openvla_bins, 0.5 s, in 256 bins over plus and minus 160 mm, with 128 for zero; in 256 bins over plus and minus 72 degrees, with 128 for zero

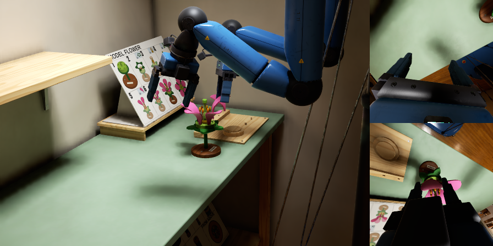R 127 -86 1651, -11 98 18, 15 20 -97, 53. L -44 -66 1335, -29 86 42, 92 13 36, 94. Base. Camera 665, -4 -94 -34

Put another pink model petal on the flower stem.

127 134 130 128 128 127 117 128 128 128 128 128 128 255 128 128 128
